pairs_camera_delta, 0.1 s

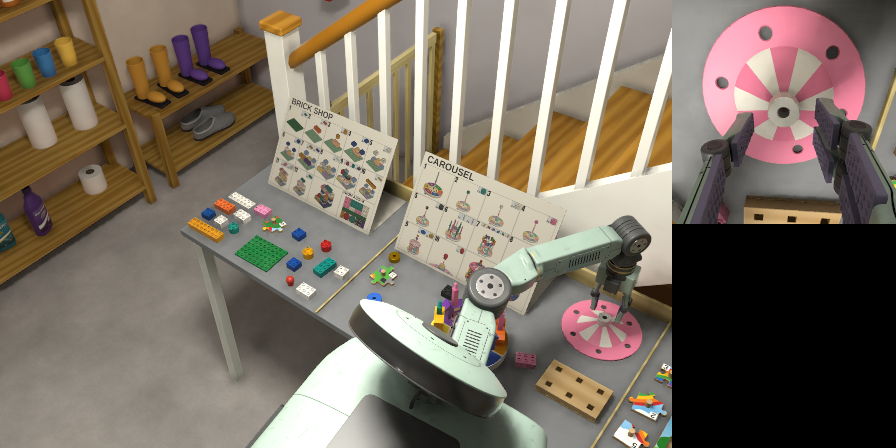R 669 207 1735, 6 74 67, 82 35 -46, 52. Base. Camera 1448, -6 -74 -67

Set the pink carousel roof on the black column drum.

position x=+0 y=+5 z=+4 | base forward=+0 left=+0 turn_left=+0.0
